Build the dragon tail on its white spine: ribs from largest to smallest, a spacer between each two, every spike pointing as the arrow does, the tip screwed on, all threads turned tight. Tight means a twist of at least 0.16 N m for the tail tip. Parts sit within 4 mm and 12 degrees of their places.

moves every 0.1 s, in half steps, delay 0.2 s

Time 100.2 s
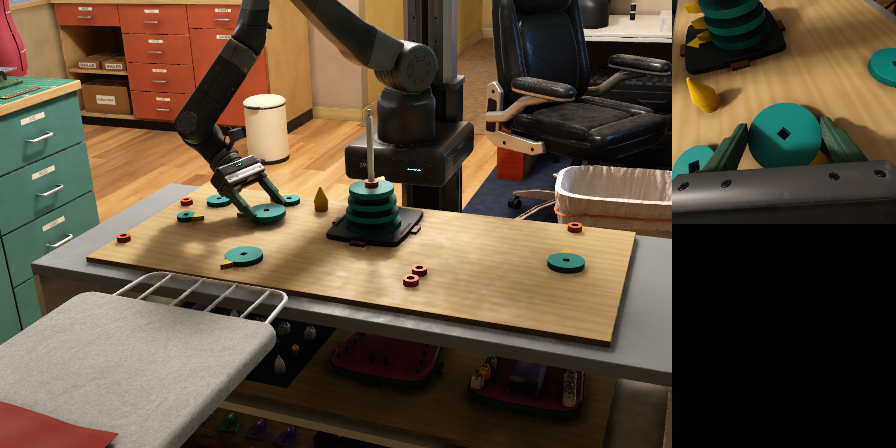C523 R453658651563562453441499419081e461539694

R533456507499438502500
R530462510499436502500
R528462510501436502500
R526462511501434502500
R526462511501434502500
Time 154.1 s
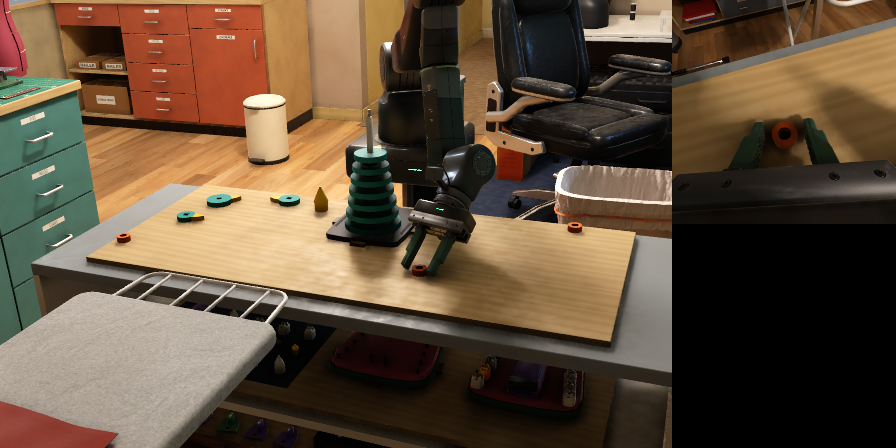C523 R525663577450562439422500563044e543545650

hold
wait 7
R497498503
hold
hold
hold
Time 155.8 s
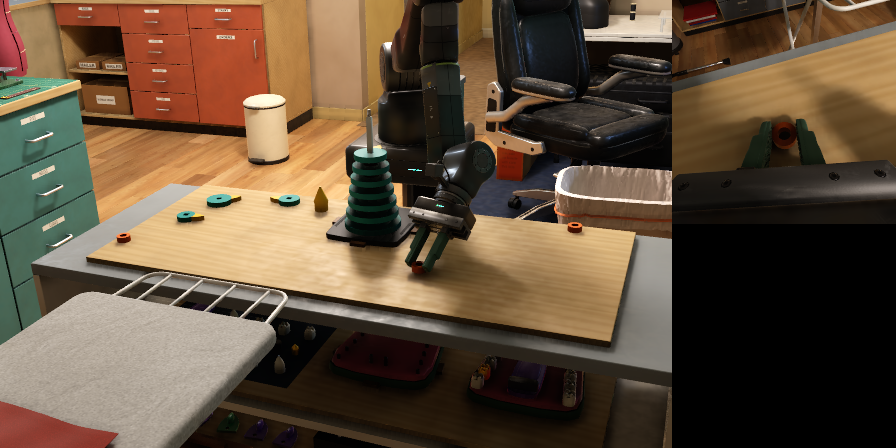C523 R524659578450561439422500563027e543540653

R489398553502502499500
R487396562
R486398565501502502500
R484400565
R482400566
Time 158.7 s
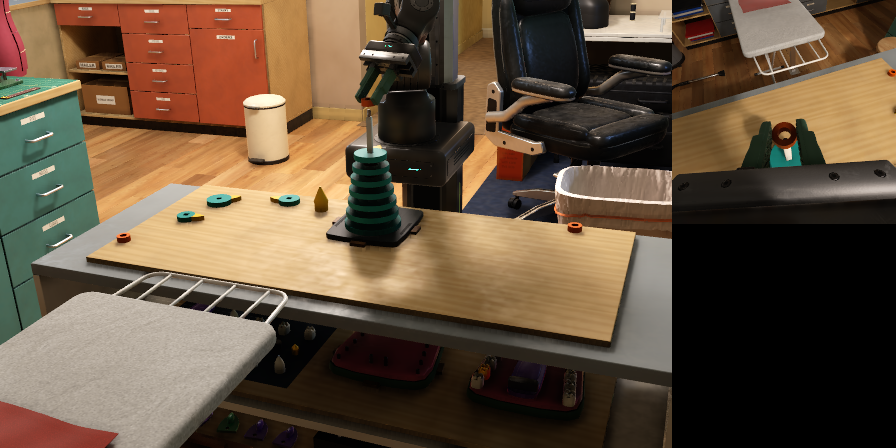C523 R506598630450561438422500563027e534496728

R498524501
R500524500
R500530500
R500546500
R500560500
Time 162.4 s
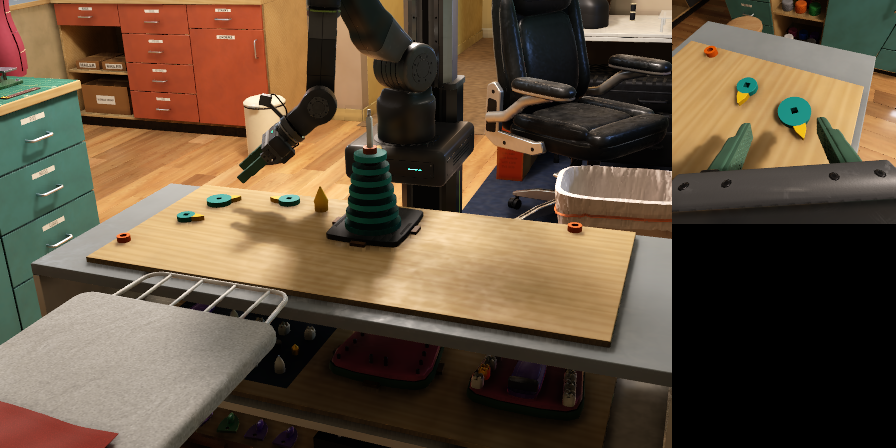C523 R432650680422562499498500600073e477524695

R480520504
R492510502
hold
hold
hold
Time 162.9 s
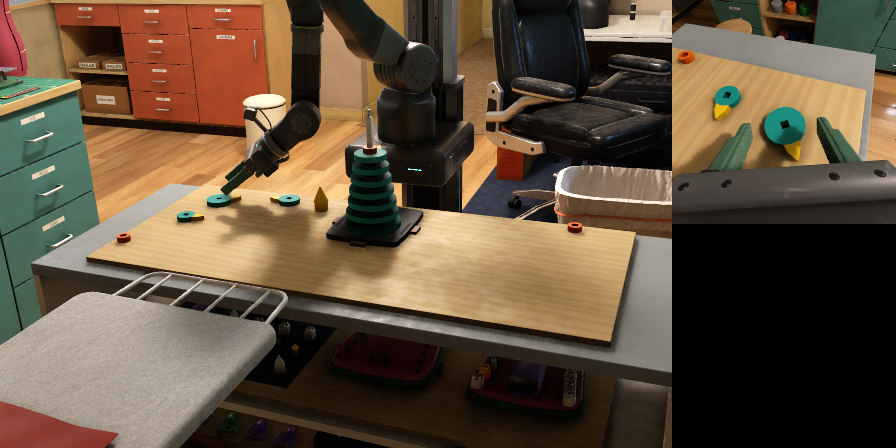C523 R426655681421562501501500600073e471529695

hold
hold
R504496501
hold
R504498501
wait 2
R494508502
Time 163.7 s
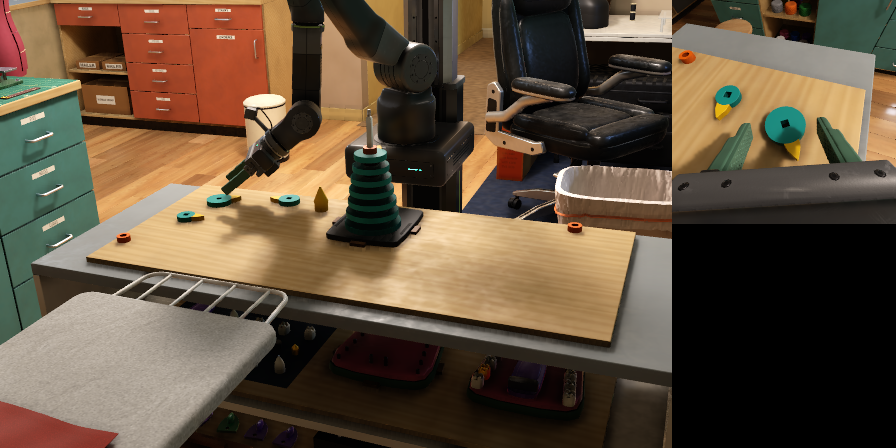C523 R427655681421562501501499600073e471529695

R486518502
R477528501
R475532501498500501500
R478526503
R486516502
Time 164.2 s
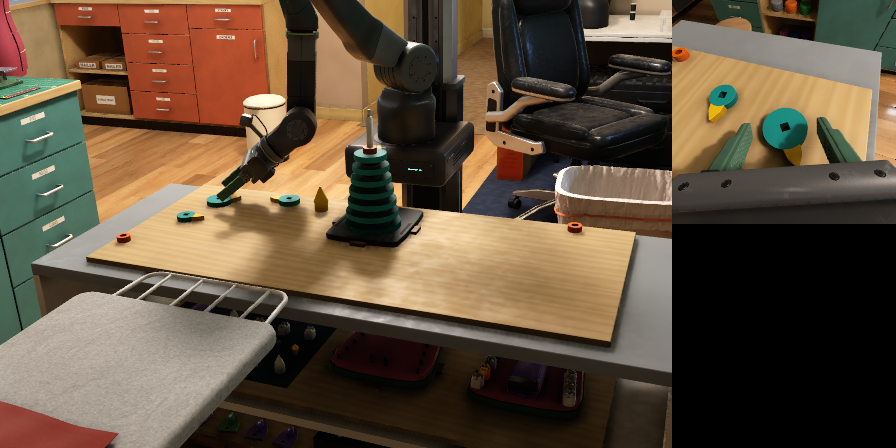C523 R422660681421562501501500600073e465534694

R494506500
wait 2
R502498501500500500460
R502498501500500500460
R502500501500500500460
hold
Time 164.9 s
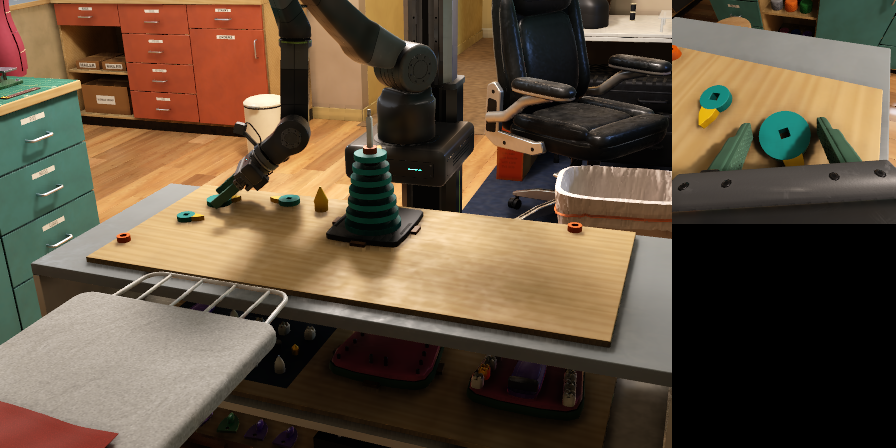C523 R420663681421562501501500600073e463537695

R502498501500500500460
R502498501500500500490
R501498502500500500490
R500498500500500500490
R502498499
hold
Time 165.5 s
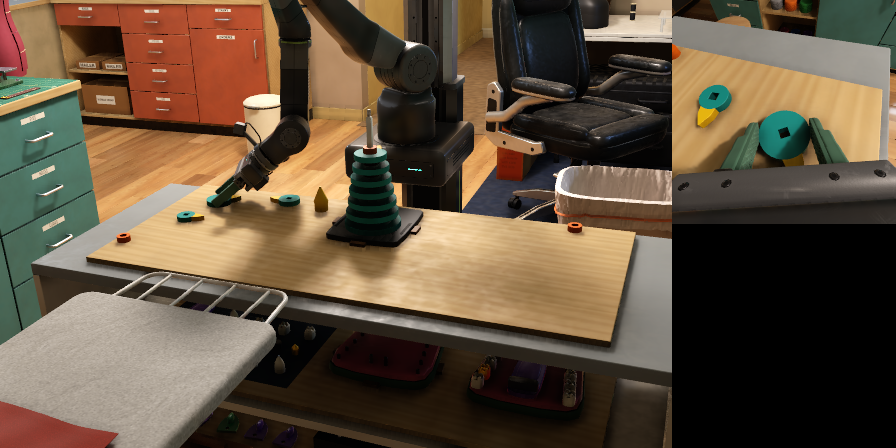C523 R420663681421562501501500600056e463537695

hold
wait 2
R502486501
R504470501
R518446490500498500500
R535430479500492500500
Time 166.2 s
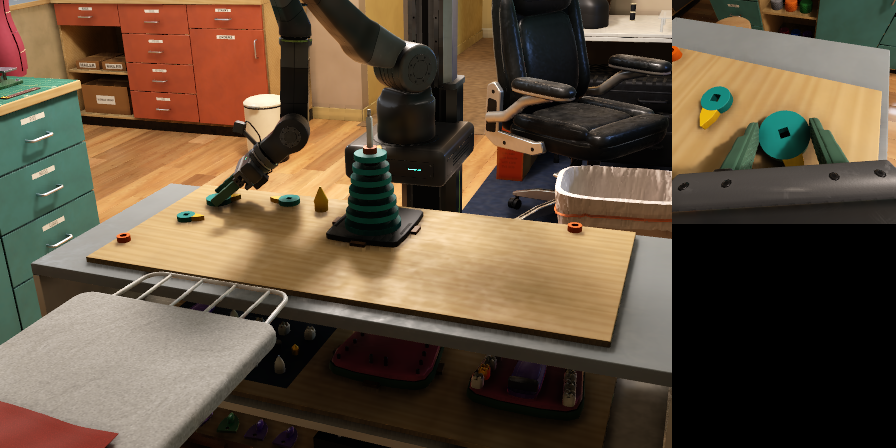C523 R420660681421562501501500600056e465534696

R558420464502486501500
R574422455502482499500
R585424449502480499500
R585424449500478500500
R585424449500476500500
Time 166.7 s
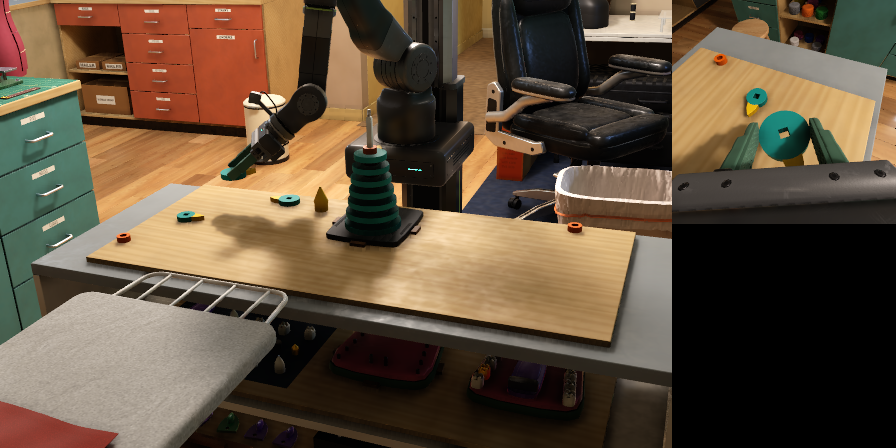C523 R435641671422562491488499599056e487516698

R584424447500474500500
R586426447500474500500
R589428448500474500500
R591428450498472501500
R591428450496470501500
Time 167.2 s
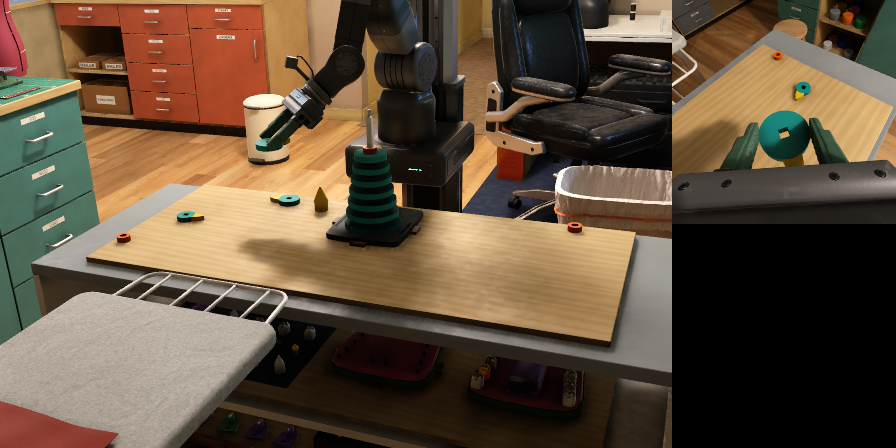C523 R458621657426562474466498594056e514502708

R589426450496470501500
R590426452496468499500
R592426451494468500500
R592430451494468500500
R593444449498468501500
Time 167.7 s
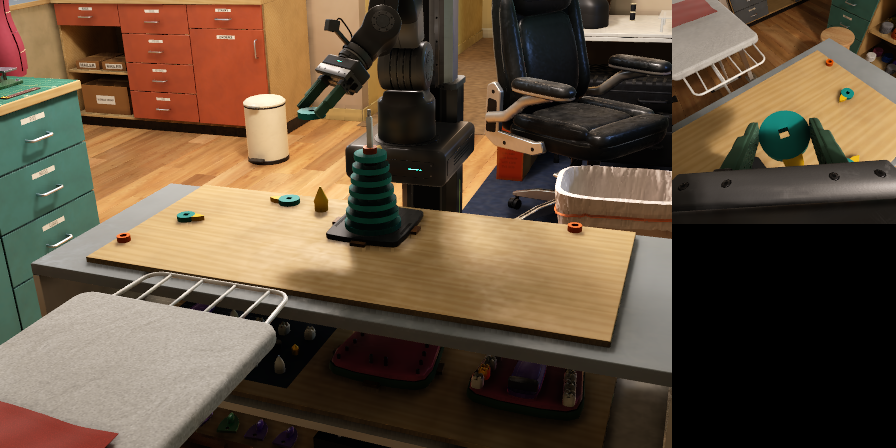C523 R482602643436560452441501580056e531496727

R594462451502470499500
R582488459504476499500
R562510471504484499500
R534520481504490499500
R514520492
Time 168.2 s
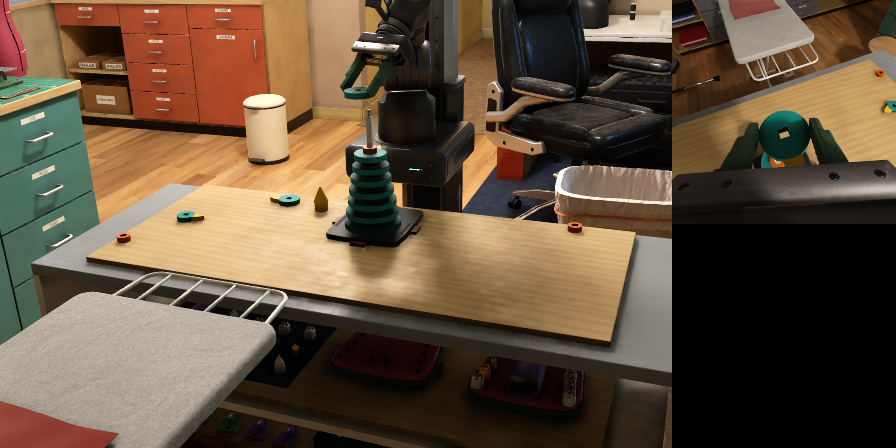C523 R504594631449561439424501565056e534496732

R502512499
R501504502
hold
hold
hold
hold
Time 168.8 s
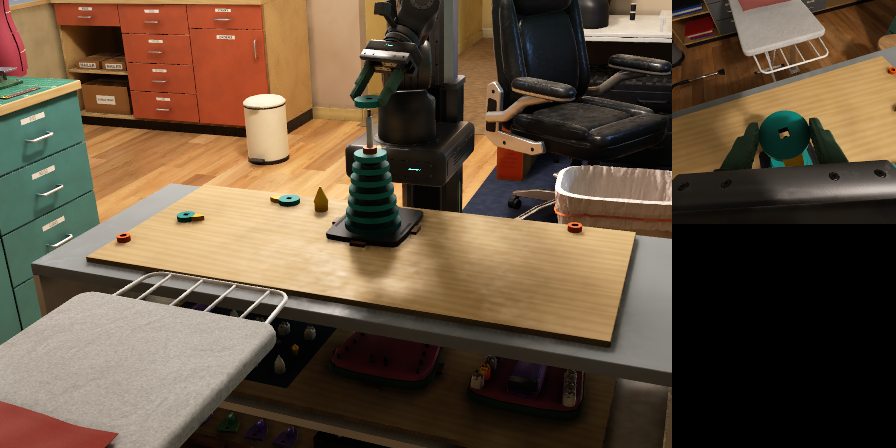C523 R506597630451562439422500563056e534496729

R498500501
R496500499
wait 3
R501506502
R500514500500498500500
R500520500
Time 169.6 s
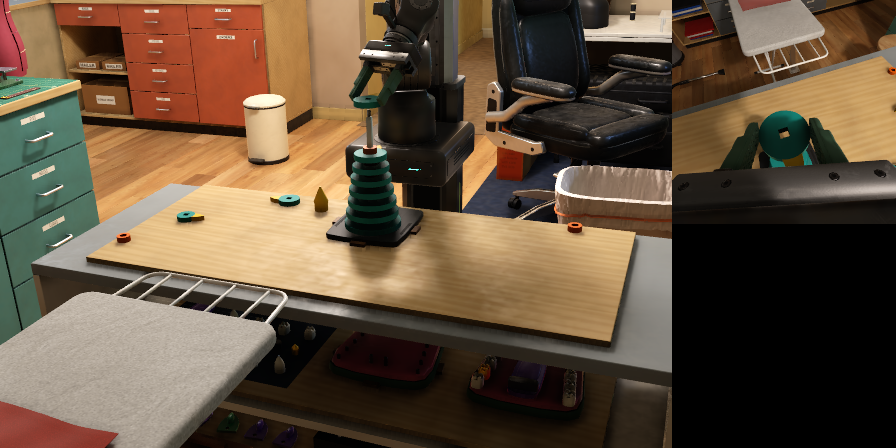C523 R506598630451562439422500563056e534496728

R499524502
R499524502
R500526500
R500536500
R498548501
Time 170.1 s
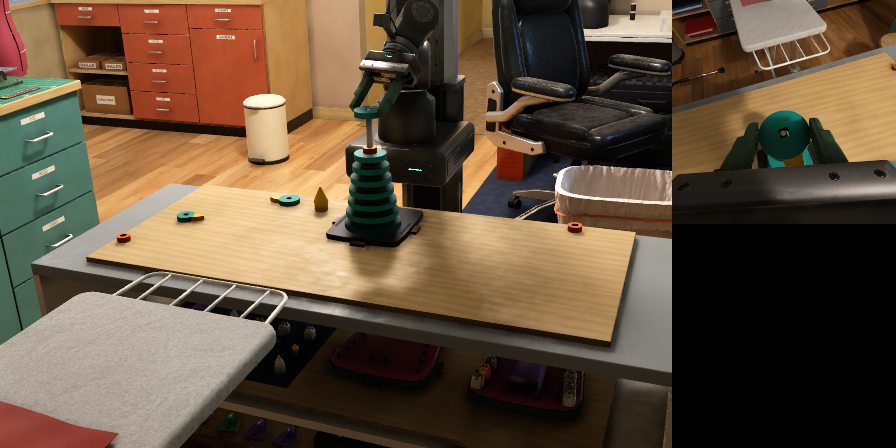C523 R506604630451562439422500562056e533497723

R500554500
R501552502
R501540502
R498524501500500500517
R498512501
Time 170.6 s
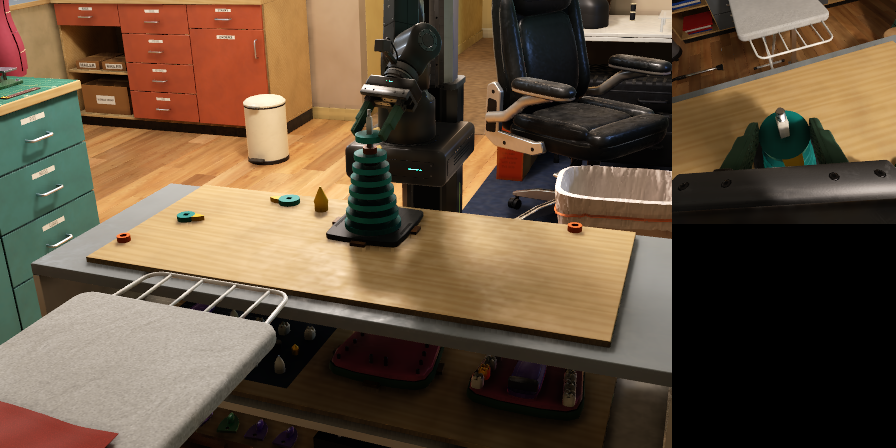C523 R506617630451562439422500562056e530500709

hold
hold
hold
hold
hold
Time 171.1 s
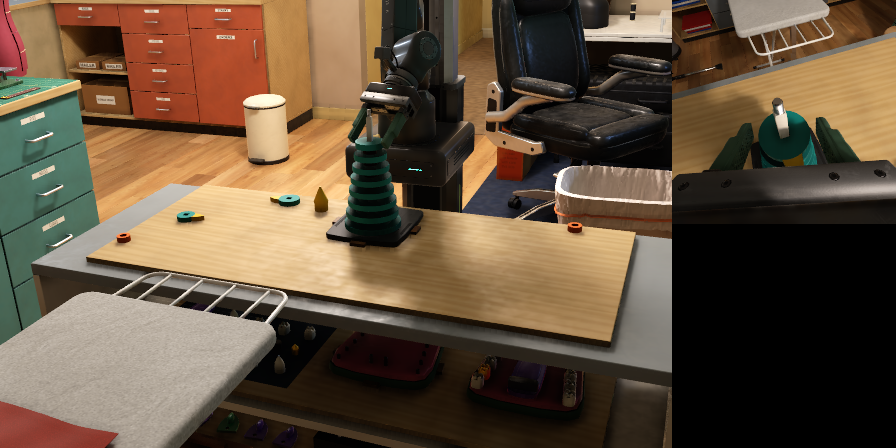C523 R506618630451562439422500562073e530501707

hold
R507490508
R516478518
R536462529499496502500
R557456531499494502471
R584474516499490502500
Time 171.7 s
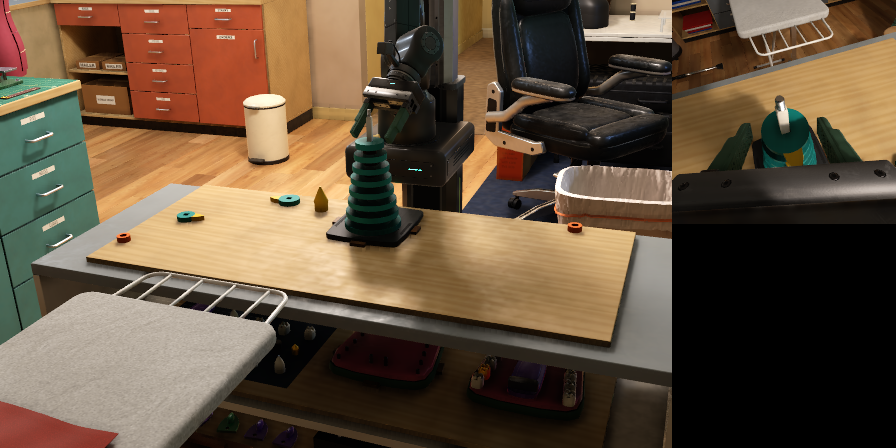C523 R510614633451561438421500561073e533499714

R604500500499486504500
R616528488499484502500
R617546488502486499500
R617558488504486499500
R617560488501486498500
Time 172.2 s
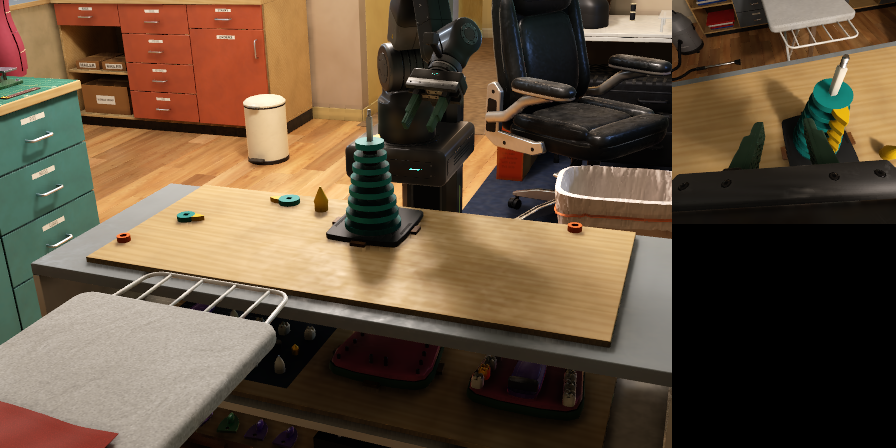C523 R537616633457560433415498552044e544500711

R616560488501488498500
R616558488501488498500
R616558488501486498500
R614558489501486498500
R614558491501488498500
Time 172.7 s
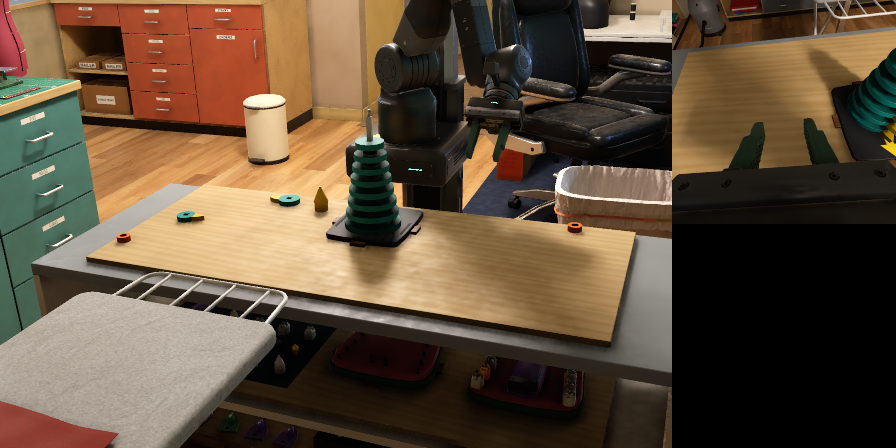C523 R568632629466562429409498542044e567511695

R614558491499488498500
R610558492499488498500
R605554494499488498500
R588546494499490498500
R567538492498492499500
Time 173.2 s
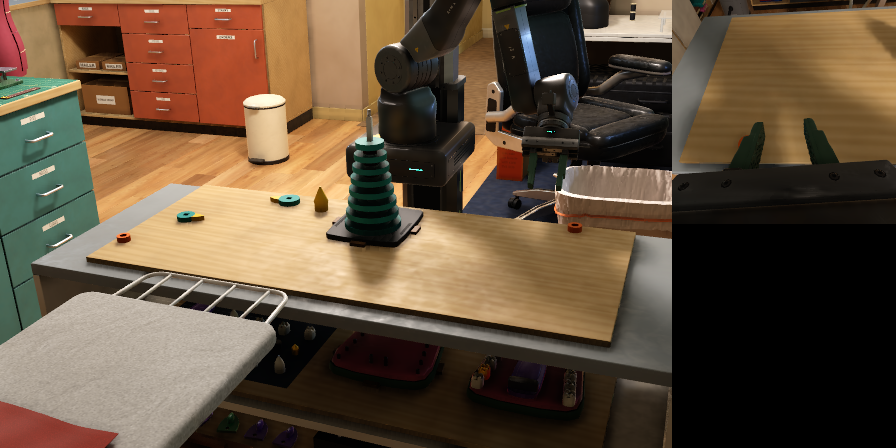C523 R599648626474562426405499532044e589526689

R539530492
R519520492
R507510494
hold
hold
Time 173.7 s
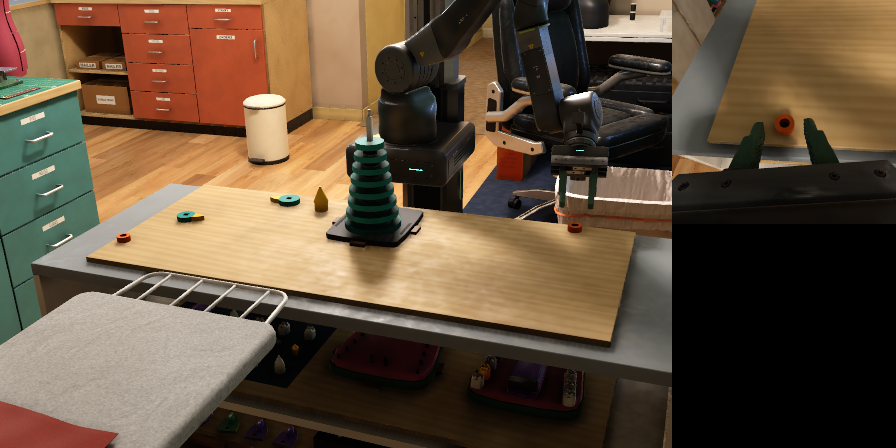C523 R609655624477561424404500529044e597534686

R498498501500498500500
hold
hold
R494508493
R492518486
